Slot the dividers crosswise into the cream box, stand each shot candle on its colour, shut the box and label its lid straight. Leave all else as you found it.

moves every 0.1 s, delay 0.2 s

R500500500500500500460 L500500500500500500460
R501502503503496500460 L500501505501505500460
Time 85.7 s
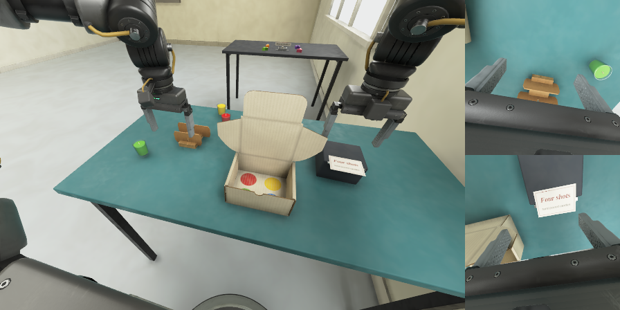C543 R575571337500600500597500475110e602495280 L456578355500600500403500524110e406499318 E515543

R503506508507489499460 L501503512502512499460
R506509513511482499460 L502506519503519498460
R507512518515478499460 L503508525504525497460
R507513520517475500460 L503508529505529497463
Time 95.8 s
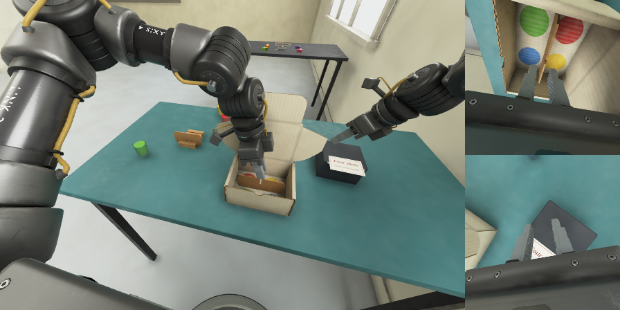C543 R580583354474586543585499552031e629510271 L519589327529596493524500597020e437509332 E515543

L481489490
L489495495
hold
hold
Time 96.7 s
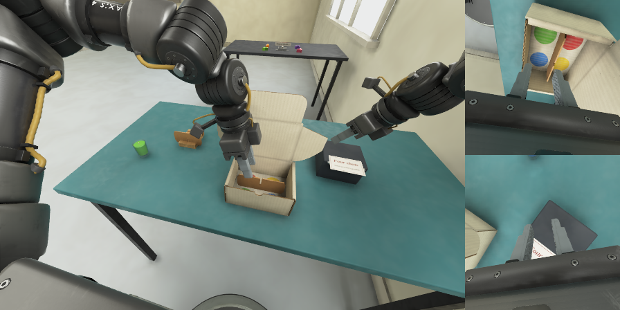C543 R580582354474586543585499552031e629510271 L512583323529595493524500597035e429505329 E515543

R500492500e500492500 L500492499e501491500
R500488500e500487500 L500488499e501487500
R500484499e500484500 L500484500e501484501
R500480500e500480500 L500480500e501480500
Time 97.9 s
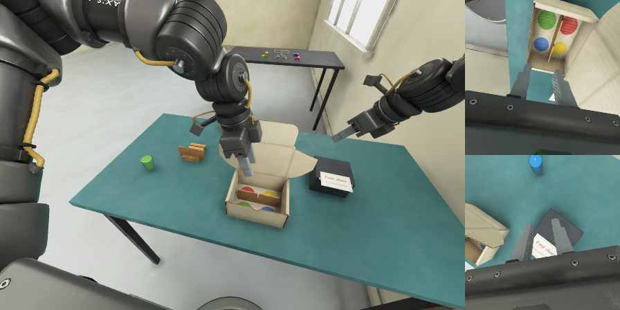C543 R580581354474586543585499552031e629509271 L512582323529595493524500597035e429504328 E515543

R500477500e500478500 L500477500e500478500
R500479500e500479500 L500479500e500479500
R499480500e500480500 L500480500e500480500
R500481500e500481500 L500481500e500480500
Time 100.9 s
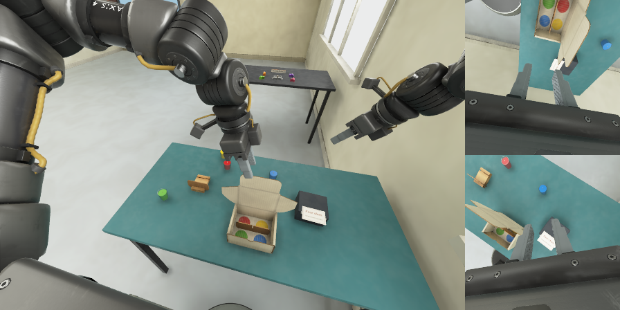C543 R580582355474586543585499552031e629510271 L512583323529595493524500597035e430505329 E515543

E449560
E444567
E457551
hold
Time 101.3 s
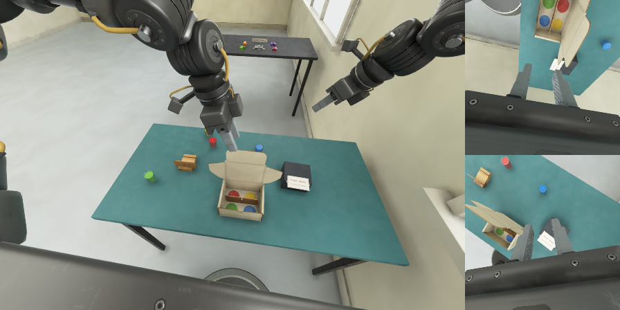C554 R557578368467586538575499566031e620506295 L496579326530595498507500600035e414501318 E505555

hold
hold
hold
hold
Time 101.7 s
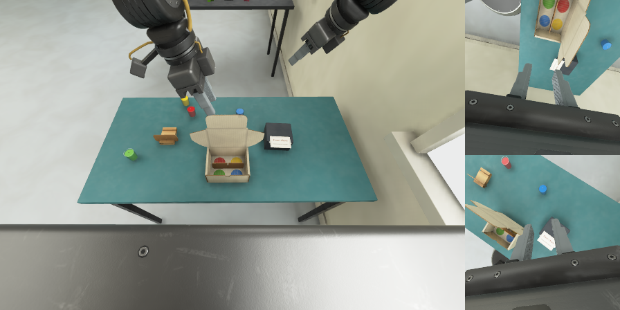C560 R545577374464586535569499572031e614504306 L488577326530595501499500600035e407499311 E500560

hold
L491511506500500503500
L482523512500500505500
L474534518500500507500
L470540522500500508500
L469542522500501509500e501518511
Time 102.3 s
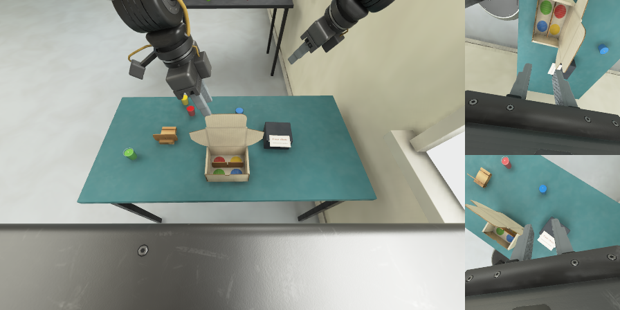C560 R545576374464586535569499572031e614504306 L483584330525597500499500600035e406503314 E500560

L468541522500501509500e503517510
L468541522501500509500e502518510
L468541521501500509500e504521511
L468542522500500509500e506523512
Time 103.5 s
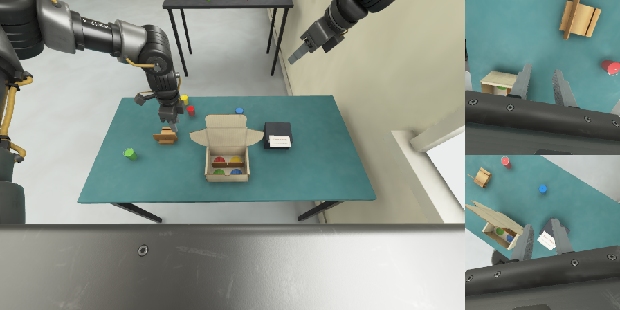C560 R545577374464586535569499572031e614504306 L441638358486599500500500600035e411537328 E500560

Re500500500 L471538521501500508500e512539504
L476532517501500507500
L483523513501500505500
L491513508501500503500e506515500
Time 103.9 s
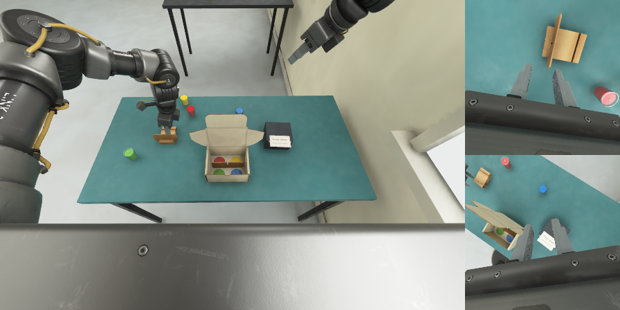C560 R545577374464586535570499572031e614504306 L428655367474597500501501600035e416553330 E500560

L497504503e501508500
hold
hold
hold
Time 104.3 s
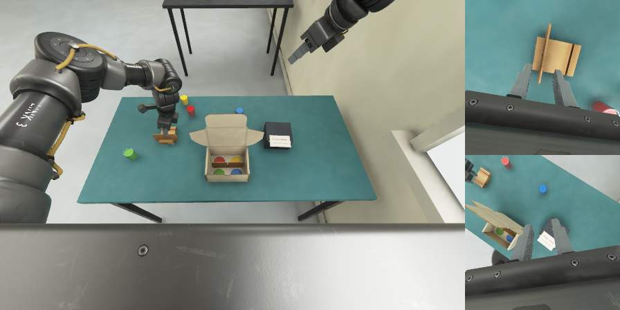C560 R545577374464586535569499572031e614504306 L425660370470596500501500600035e418557330 E500560

hold
L500510500500499500500
L499520500500497500500
L498523500
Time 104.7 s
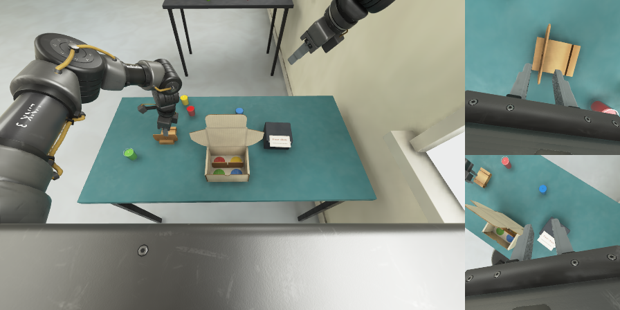C560 R545577374464586535569499572031e614504306 L425660370470596501501500600035e418558330 E500560

L497520501500499500500
L497518500e501520497
L498515499
L498508499
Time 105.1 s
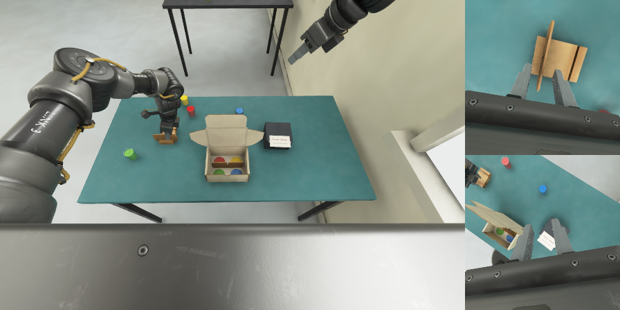C560 R545577374464586535569499572031e614504306 L424670370470595499498500600035e421567329 E500560

L500502500
hold
L501500500500500500465
hold
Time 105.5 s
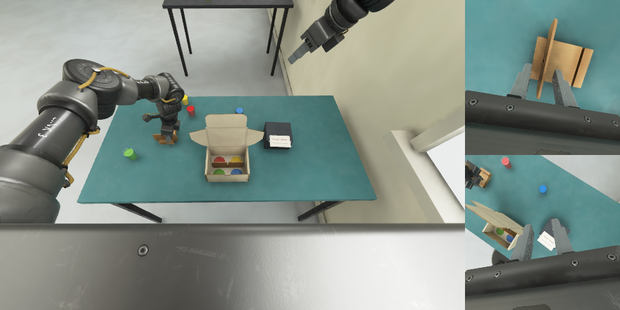C560 R545576374464586535569499572031e614504306 L423672370470595500498500600035e421569329 E500560

hold
hold
hold
hold
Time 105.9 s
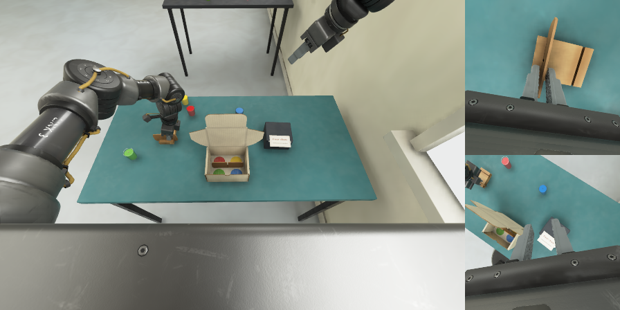C560 R545576374464586535569499572031e614504306 L424672370470595499498500600003e421569329 E500560

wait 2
L500487499
L501473497500501500500
L509467488500507500500
L516468476500514500500
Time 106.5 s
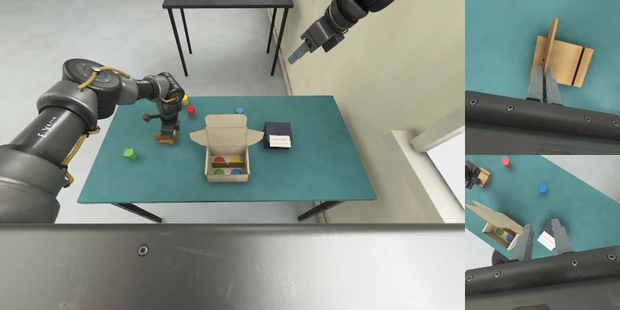C560 R545577374464586535569499572031e614504305 L424669370470595500499500600002e418564329 E500560

L524471466499520500500
Re500500500 L528475461499523500500e490473499
L530476459499524500500
L529477459499524500500
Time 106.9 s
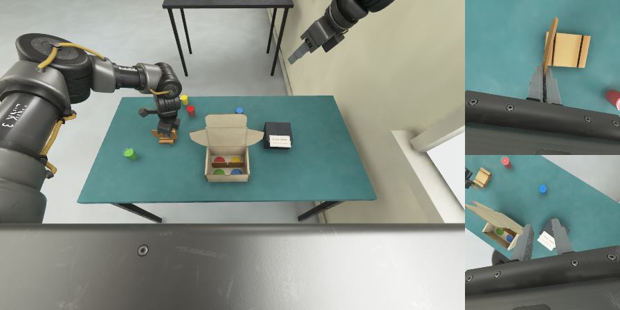C560 R545576374464586535569499572031e614504306 L432656359471595507521500598002e411552328 E500560

L530477459499525500500e510479502
L530478460499524500500e520473503
L533478460499525500500e530472504
L535481461499526500500e534480503
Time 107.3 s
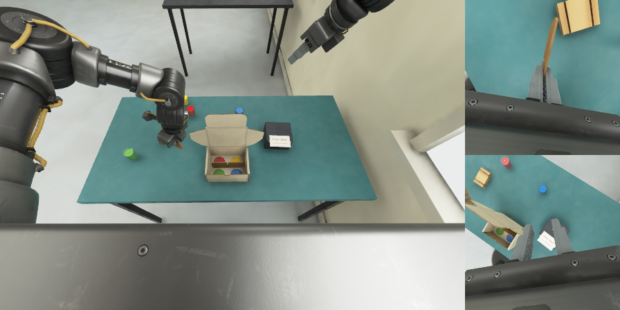C560 R545577374464586535569499572031e614505306 L444646342475595517555500584002e415543329 E500560

L543488469500529500500
L549500478500530500500
L553509492499528500500
L554517501499526500500
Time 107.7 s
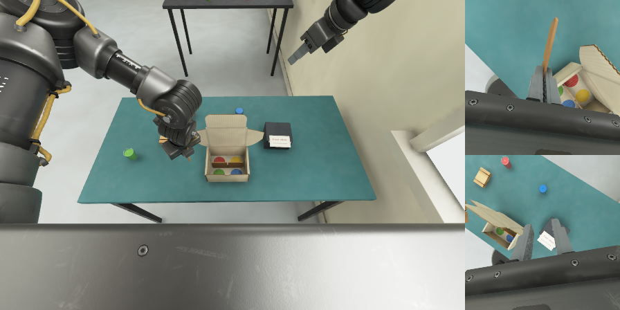C560 R545577374464586535569499572031e614504306 L461639328484595525583500555002e431537331 E500560

L553522506500525500500
L551522508501524499500e531521499
L542518507500520499500e522518499
L530513505500514499500e511517499
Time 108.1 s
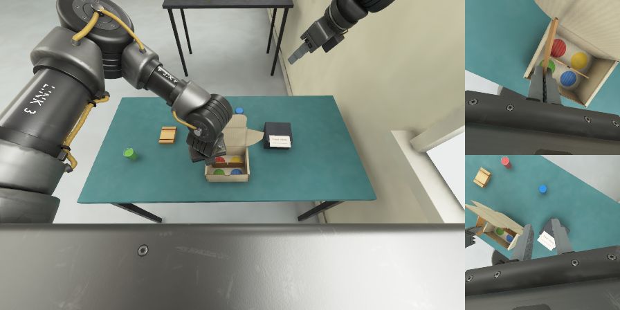C560 R545577374464586535569499572031e614504306 L484647328494596529598501519002e447546331 E500560

L516507502500507499500
L505502502
hold
L499500500500500500500
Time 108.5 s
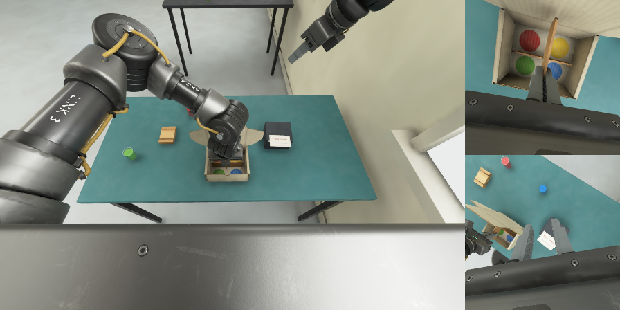C560 R545576374464586535569499572031e614504306 L495651330499596529600500502002e450550330 E500560

L499502499
L500510499
L500519499
L499521500501500500500
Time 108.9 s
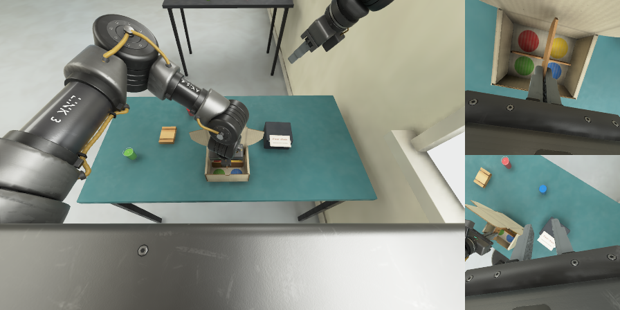C560 R545576374464586535569499572031e614504306 L495652330499596529600500502002e450552331 E500560

L499519499
L500516499
L500515500
L500514500
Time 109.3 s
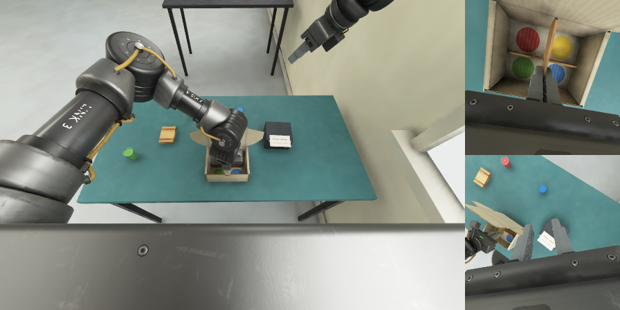C560 R545576374464586535569499572031e614504305 L495660330499595530600500502002e451559330 E500560

L500514499
L500515500
L499515500
L499513500
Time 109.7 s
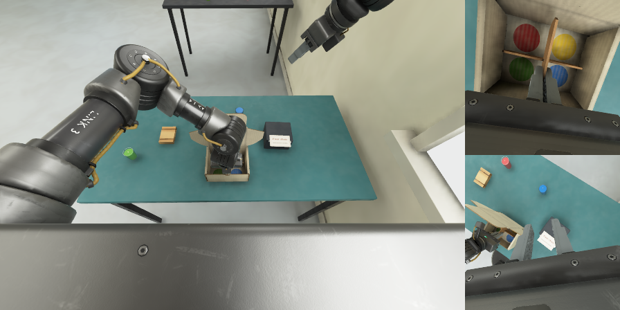C560 R545576374464586535569499572031e614504306 L495666330499595530600500502002e451564330 E500560

L499513500
L499513500
L499512500
L499508500e497509498
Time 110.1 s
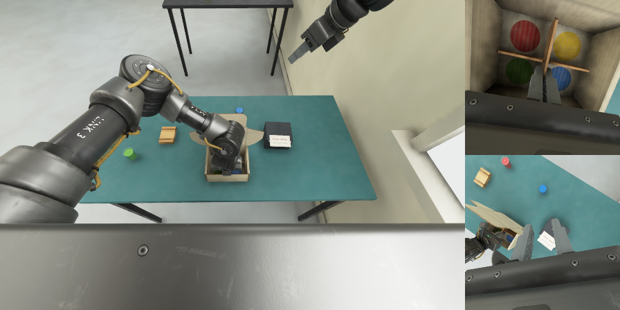C560 R545576374464586535569499572031e614504306 L495672330499595530600500502002e451568329 E500560

L499505500499500500518e496506499
Le498505499
hold
L500500500500500500500
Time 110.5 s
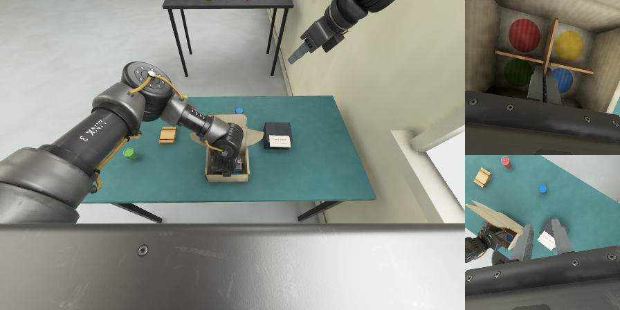C560 R545577374464586535569499572031e614504306 L495674330499595530600500501011e450571329 E500560

hold
hold
hold
hold
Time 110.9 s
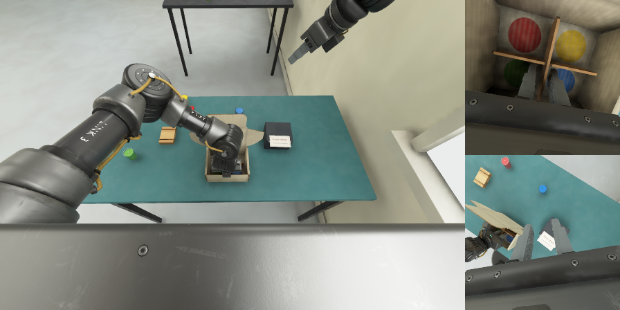C560 R545576374464586535569499572031e614504306 L495675330499595530600500501020e450571328 E500560

L501487501
L500473500
L499464500
L494464500500498500500
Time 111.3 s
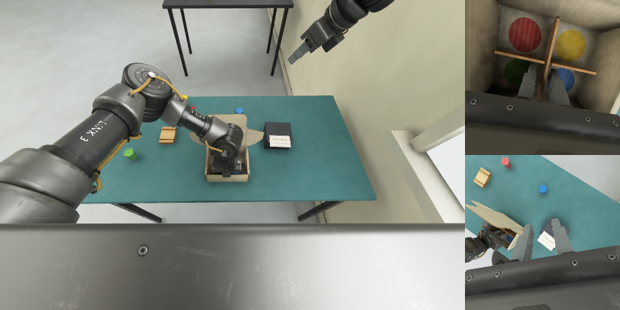C560 R545577374464586535569499572031e614504305 L495671330500595530600500501020e450567329 E500560

L477472504500494500500
L460484507500489500500
L450493508500486500500e461488504
L445497509500485500500
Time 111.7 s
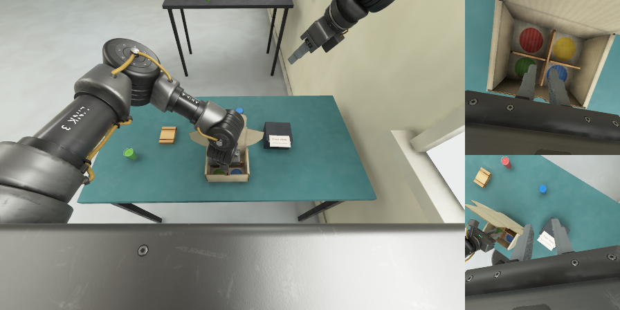C560 R545576374464586535569499572031e613504306 L488658331498595530600500507020e441558331 E500560

L445499508500485500500
L445499508500485501540
L446498508500486501540
L446498509500485500540
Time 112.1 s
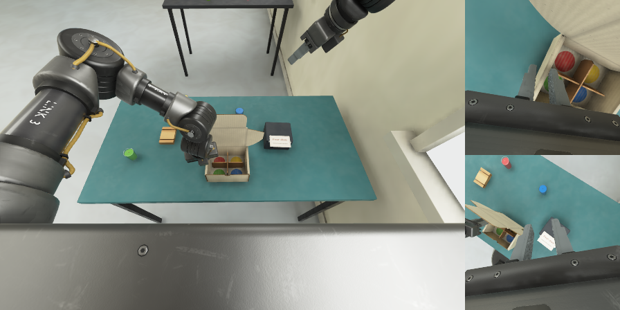C560 R545577374464586535569499572031e614504306 L466657334492595529596499529020e422555331 E500560

L446498508500485500540e454493488
L445498508500485500534e455492485
L445498508500485500500e456493482
L446498508500485500500e457493482
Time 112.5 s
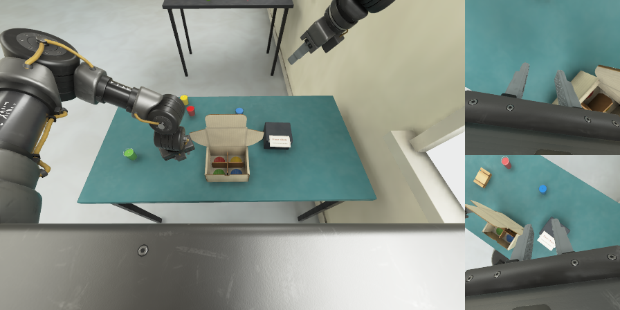C560 R545577374464586535569499572031e614504306 L442656338485595526587500549057e402553325 E500560

L446498508500485500500e455500477
L447498508500486500500e456506473
L446499507500486500500
L446499508500485500500
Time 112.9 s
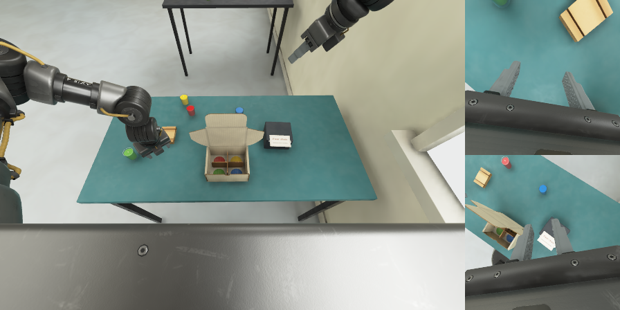C560 R545576374464586535569499572031e614504306 L419654341480595522574499567069e382552315 E500560

L448498508500485500500
L449497508500486501500
L457498506500488501500
L470499504500492500500
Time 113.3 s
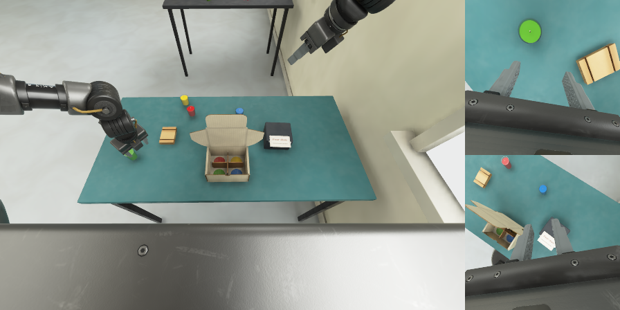C560 R545577374464586535569499572031e614504306 L396655344476596517558500582069e370552305 E500560

L484499502500496500500
hold
hold
hold
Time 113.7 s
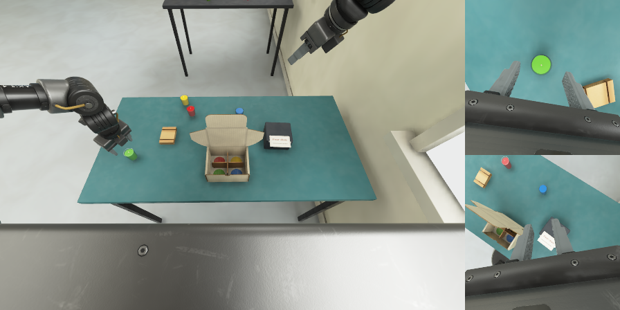C560 R545577374464586535569499572031e614504306 L385654346474596514549500587069e367552302 E500560

hold
L499512501e504504504
L498522501
L497525502
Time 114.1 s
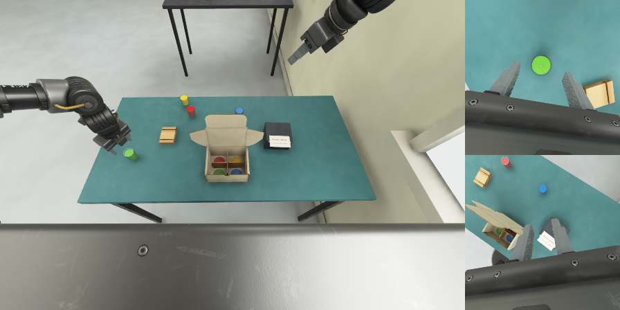C560 R545577374464586535569499572031e614505306 L385654346474596515549500587069e367552303 E500560

L498522502
L498520501
L498516501
L498509500
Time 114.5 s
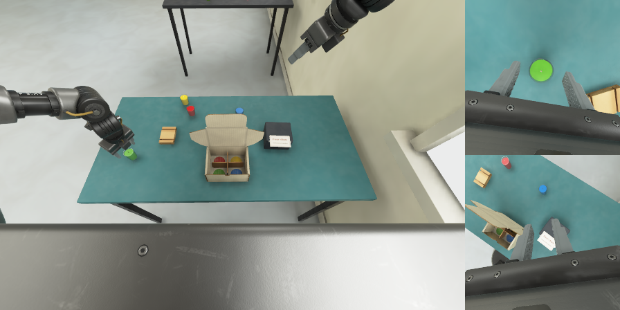C560 R545576374464586535569499572031e614504306 L384664346474596514549500587069e369558304 E500560

L500503500501499500500
L500500500
L500499500500500500465
hold
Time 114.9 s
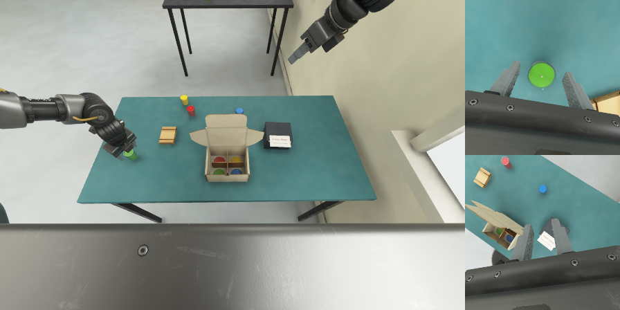C560 R545576374464586535569499572031e614504306 L383668347474595515548500588069e370560304 E500560

hold
hold
hold
hold
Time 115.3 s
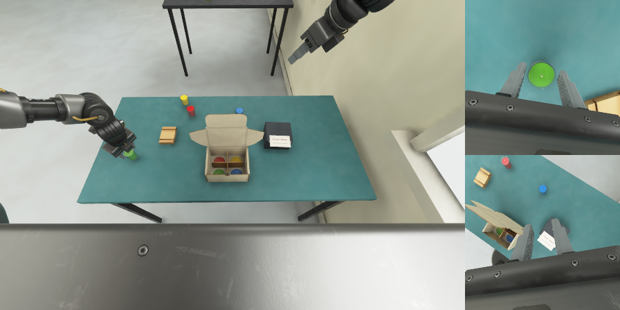C560 R545576374464586535569499572031e614504306 L383668347474595515548500587043e370560304 E500560

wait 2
L501488499
L504475499
L516469499500503500500
L530472498500506500500
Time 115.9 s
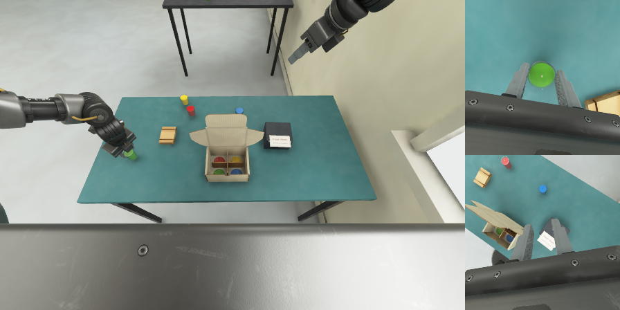C560 R545577374464586535569499572031e614504306 L384664346474595515548500587042e369557303 E500560

L542476499500508501500
L549481499500509501500
L552483498499510500500
L552483498499510500500
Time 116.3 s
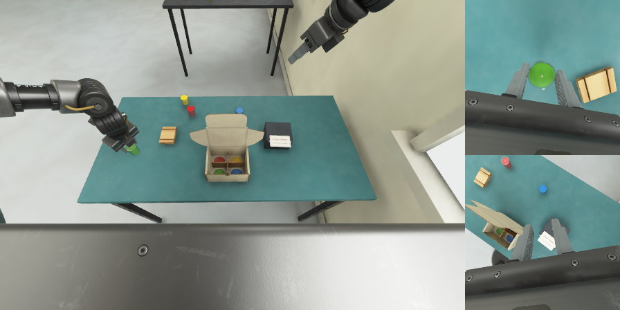C560 R545576374464586535569499572031e614504306 L397653346475595517556500583042e374552309 E500560

L551484497500510500500
L552484497500510499500e537484523
L552484496500511500500e542478523
L552486495499511500500e545481521
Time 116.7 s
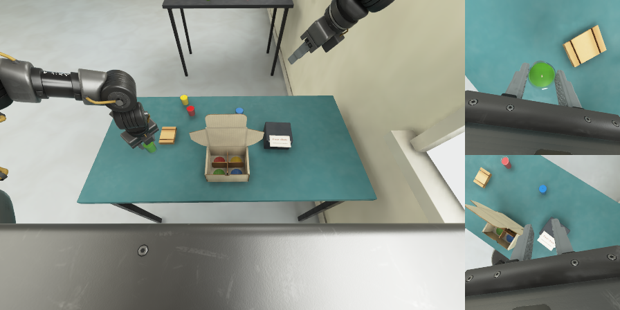C560 R545576374464586535569499572031e614504306 L420646345478595521568500573042e388547319 E500560

L552492491499510500500e544489518
L552497487500510500500e551489517
L551500483500510500500e553492515
L551503481500510500500e552501512
